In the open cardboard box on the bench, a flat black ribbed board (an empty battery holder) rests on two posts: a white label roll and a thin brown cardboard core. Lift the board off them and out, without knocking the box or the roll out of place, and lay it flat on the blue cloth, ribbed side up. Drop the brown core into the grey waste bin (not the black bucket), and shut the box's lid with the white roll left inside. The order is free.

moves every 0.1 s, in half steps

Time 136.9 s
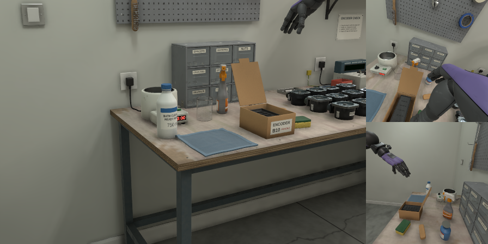C517 R602518608467594491478501597093t515490622i521603619m504605623r487605619l472601598e690490561

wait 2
Ri501500500r500493502l500498501
Ri502500500m501500500r500464501l501481507
Rm502500500r501442485l504457503
Rm502500500r503439464l509440482
Ri501500500r504462462l509452467
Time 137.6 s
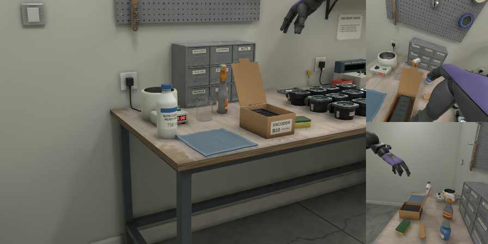C517 R602518608467594491478501597093t515490622i523603619m506605623r488547607l475558602e690490561

Rr503484472
Rr501496491l503493484
Rr500499497
R500504500r500499498l501499498
R500512500r500500496e500512500
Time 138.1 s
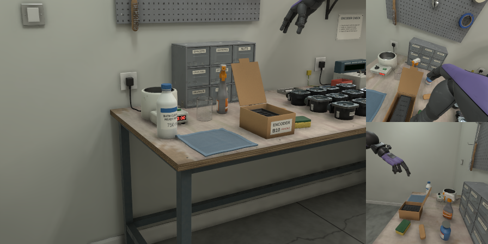C517 R602519608466594491478501597093t515490622i524603619m506605623r491532581l482533572e690490561

R500522500e500524500
R500532500r500500498e498534499
R500540500e500540500
R500552500e504548499
R500554500e506548500
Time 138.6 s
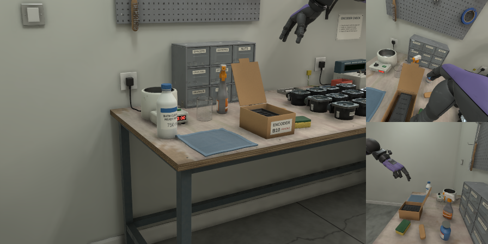C517 R602528608467594491477501597093t515490622i524603619m506605623r491532579l482532571e691499561

R500548500e504544499
R500538500e500540500
R500540500e500540500
R500538500e500540500
R500538500e498540499
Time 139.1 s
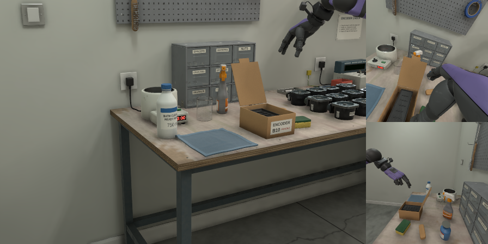C517 R602540608467594491478501597093t515490622i524603619m506605623r491532579l482532571e691510561

R500540500e498542499
R500542500e500544500
R500544500e500544500
R500544500e500544500
R500546500e500544500
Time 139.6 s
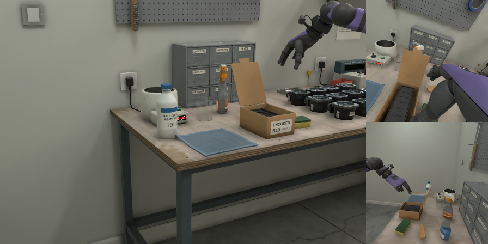C517 R602551608467594491478501597093t515490622i524603619m506605623r491532579l482532571e691522561

R500542500e500542500
R500542500e500542500
R500540500e500542500
R500542500e500542500
R500542500e500542500
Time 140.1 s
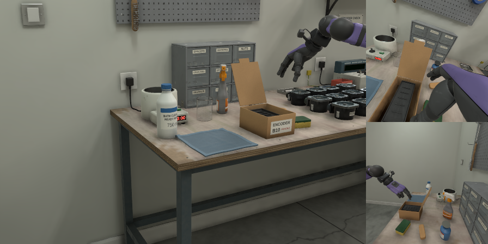C517 R602562608467594491478501597093t515490622i524603619m506605623r491532579l482532571e691533561

R500536500e498540499
R500526500e494534500
R498514499e494520500
hold
hold
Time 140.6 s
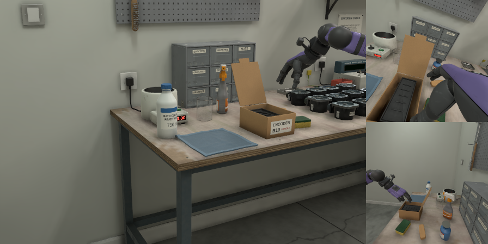C517 R602568608466594491478501597093t515490622i524603619m506605623r491532579l482532571e690540561

hold
hold
hold
R498502499503492499500t500505500i500496501m500495500
R494504498507484498500
R492508498510476495500t500505500i500497501m500495500
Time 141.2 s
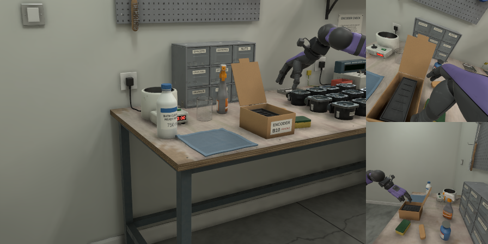C517 R601569608468594491472499596092t515494622i524600620m506601623r491532579l482532571e691541562

R489508496513470493500t500504500m500496500
R489508496514464494500i500497501
R489510496514464494500
R489510496514464494500
R485508493514464496500
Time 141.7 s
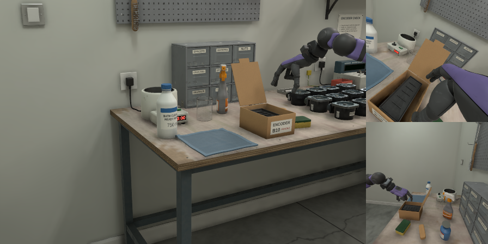C517 R599571607476597494447492584085t515498622i524597621m506598623r491532579l482532571e696546563

R487510494514464494500
R489510495514464494500
R487508496514464494500
R489510495513464493500
R487508494512464495500
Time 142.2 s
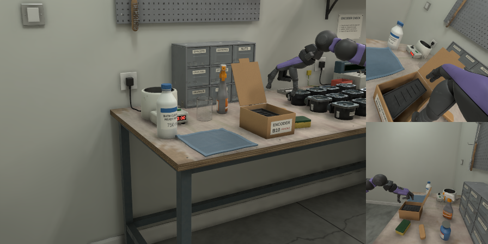C517 R595574606484599501420486558085t515498622i524597621m506598623r491532579l482532571e701549567

R489508496514464496500
R489510495514464494500
R487510494513464493500
R487508494513464493500
R489508496514464494500
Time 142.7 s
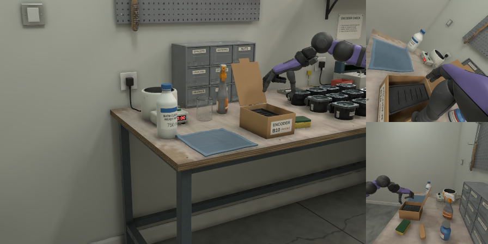C517 R592576605488599509405486526085t515498622i524597621m506598623r491532579l482532571e703549572

R489508495514464496500
R487508494514464496500
R487510494513464493500
R487510494513464493500
R489508496514464494500
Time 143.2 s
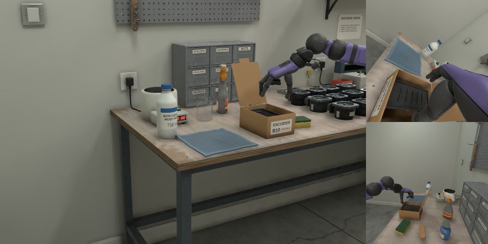C517 R589578604489598518401490492085t515498622i524597621m506598623r491532579l482532571e700545578

R490510493515464492500
R488510492513464493500
R489508496513466493500
R492508498510472495500
R495504496508480496500
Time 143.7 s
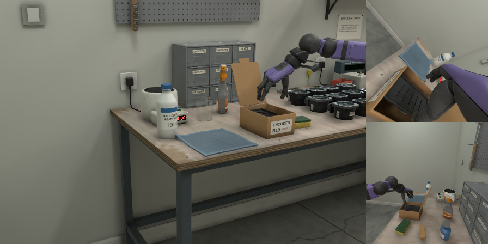C517 R587581603488596526408499462085t515498622i524597621m506598623r491532579l482532571e694539582

R499502497
R498500499
hold
hold
R498518506
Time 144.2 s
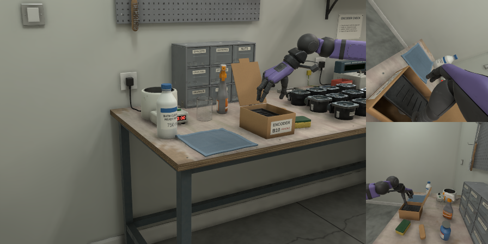C517 R586581602487595527409500458085t515498622i524597621m506598623r491532579l482532571e693538583

R496538511
R496550513
R493550515
R494546513
R495538511
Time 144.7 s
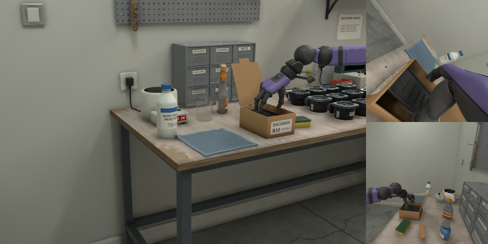C517 R585591605488596527409500458085t515498622i524597621m506598623r491532579l482532571e692536584

R495534509
R495530509
R498518506
hold
hold
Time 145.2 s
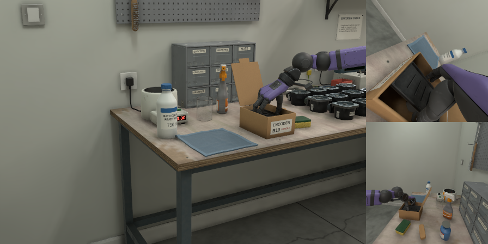C517 R584598607487595527409500458085t515498622i524597621m506598623r491532579l482532571e691534585

Rt500504500i500489502m500496500
Rt500512500m500488500
Rt500504500i500490501m500498500r500500498l501500499
Rt500508501i500491501m500498500r500499496l501500497
Rt501513501i499488501m500498500l502499496
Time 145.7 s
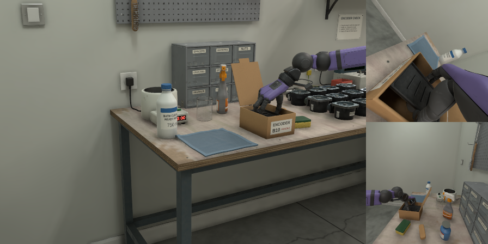C517 R584598607487595527409500458074t515501622i524587623m506592623r491531577l482532569e691534584

Rt501516500i499490501m500495500r500499496l502499496
R500498500t502517499i499489500m500495500r500499496l502499496
R500482500i499487500m500496500r500499496l501499496
R500464500r500499496l501499496
R497448501r500499496l501499496
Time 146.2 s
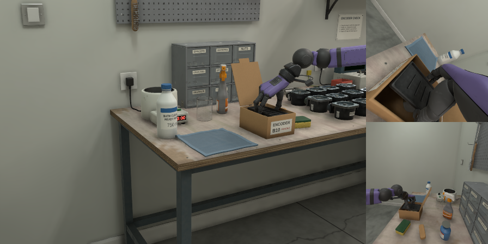C517 R584593607487595527409500458071t515503622i524588623m506589623r492530572l484530562e691535584

R500444500r500499496l501500497
R500444500r500499496l500500498
R500454500r500499496l500501498
R498472499
Rr500500496l500501498
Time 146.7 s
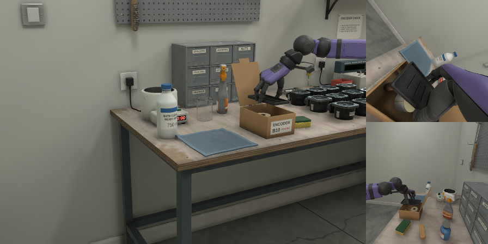C517 R584582607487595527409500458071t515503622i524588623m506589623r492528567l483531558e691534585

hold
R500500500
Rr500500497
B500506500
B500518500
B500531500
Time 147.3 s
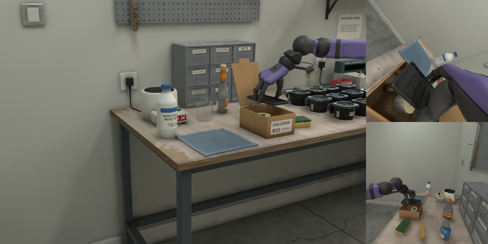C517 R582583606488595527409500458071t515503622i524588623m506589623r492528564l483531556e688534584

B500543499
B500552499
B500559499
B500564499
B500566499
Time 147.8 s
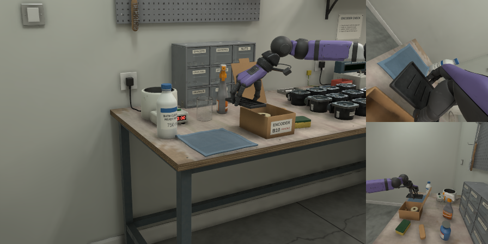C517 R557582594487595527409500458071t515503622i524588623m506589623r492528564l483531556e664534572

B500565499
B499561499
B499555499
B500546500
B500536500
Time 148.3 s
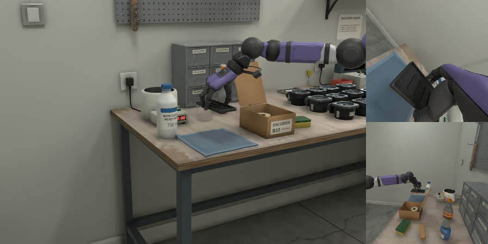C517 R529582581488595527409500459071t515503622i524588623m506589623r492528564l483531556e636534559

B500524500
B500511500
Rt503516499i498487500
hold
hold
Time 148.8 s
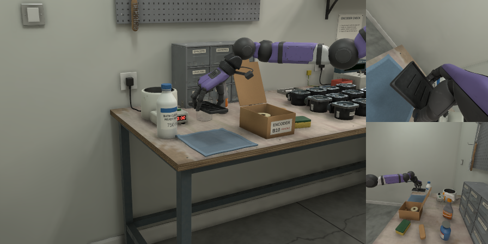C517 R524583579488595527409500459071t516503622i524588623m506589623r492528564l483531556e630534556

hold
Rt500515500
hold
hold
R507516496
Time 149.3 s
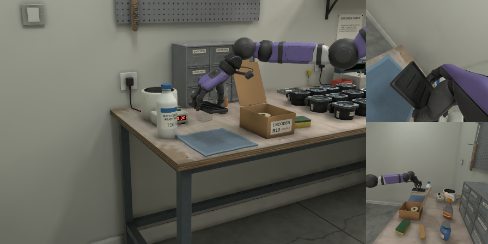C517 R523582579488595527409500459071t516503622i524588622m506589623r492528564l483531556e630534556

R515536492500498500500
R527560485
R530576484500498500500t500516499
R527582485500498500500
R517578491
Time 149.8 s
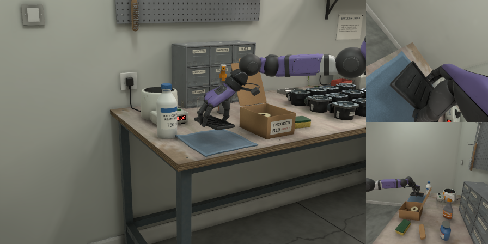C517 R529598575487596527410500457071t515503622i524587622m506589623r492528564l483531556e636541553

R507560496
R504546499
R501532502
R499524502
R500514500
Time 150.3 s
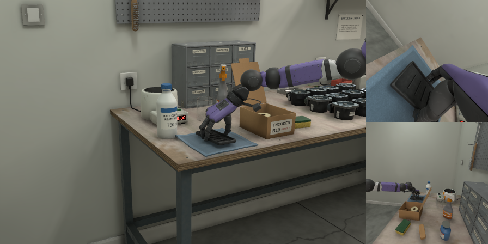C517 R531609575487595527410500457071t515503622i524588622m506589623r492528564l483531556e636541552

hold
hold
Rt501518499i500485500m500493499
Rm500494499
Rt500512500i500492501m500498500r500501502l500500502
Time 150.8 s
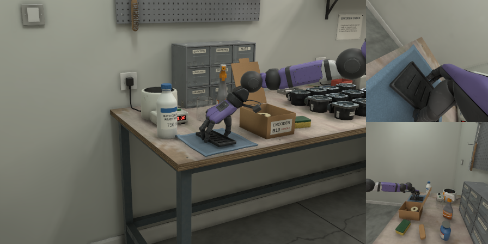C517 R531611575487595527410500457070t515503622i525587623m506588623r492528564l483531556e636541552

Rt500500501i499505500m500507501r499502506l500500508
Rt500491500i499512498m500513500r500501508l500500511
Rt500490499i499513497m500513499r500501505l500500508
Rt500491499m500507499r500500506
R500498500t500497499i500504499r499501503l500501502
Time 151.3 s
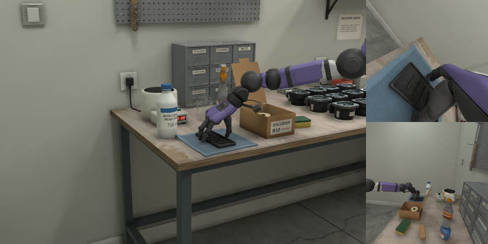C517 R531610575487595527410500457093t515494622i524601620m506602623r492530574l482531566e636541552

R498484499r499501503l500501502
R498468499i500499500r500501502l500501502
R500450500r500501502l500501502
R502440501l500501502
R500444500l500501503
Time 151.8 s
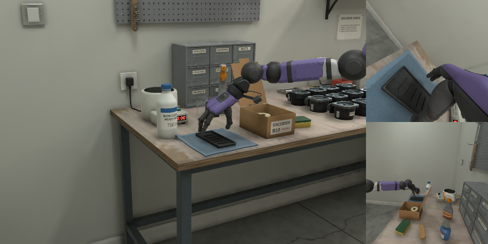C517 R531601575487595527410500457093t515493622i524601620m506602623r491531578l482532569e637543552

R500460500l500500502
R500480500
R500494500
hold
hold
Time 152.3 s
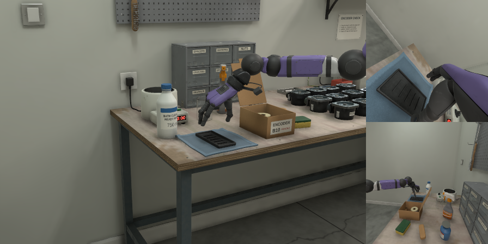C517 R530595575487595527410500457093t515493622i524601620m506602623r491532579l482532570e637543553

R508478502t500505500m500495500
R518454503t500513500i500492502m500487500
R541436510496504501500t500513500m500487500
R564436515489510501500t500512500i500490503m500488500
R591462524485516500500t500510500i500486502m500488500
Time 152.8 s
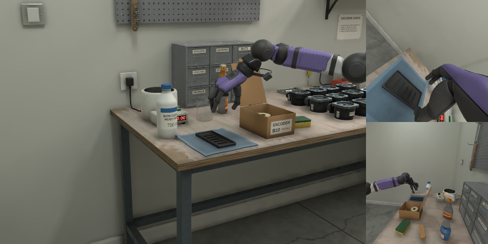C517 R541582577487596524408497462066t515508622i524591622m506587623r491532579l482532570e642545555

R599492524485518500500t500508500i500487501m500488500
R586512520490512499500t500506500i500488500m500495500
R559514514494506500500t500505500i500497500m500496500
R529508507t500505500i500496500
Rt500498500i500498500m500496500r500499499
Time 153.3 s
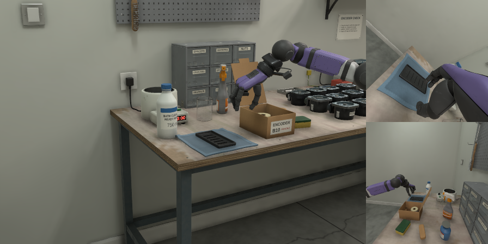C517 R557584581488598519405494469046t515517622i524578623m506577623r491532579l482532570e654552557

Rt500498500m500499500
Rt500501500
B500499500
Rt500505500i500497500m500497500r500500499 B500491500
Rt500502500i500499500m501500500 B500477500
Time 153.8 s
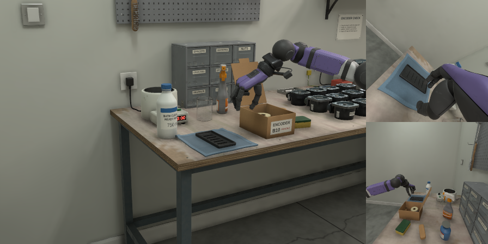C517 R558584581488598518405494469041t515519622i524575623m506575623r491531578l482532570e655552557

Rm500501500 B500461500
Ri500501500 B501449500
B501443501
B500444501
B500451500
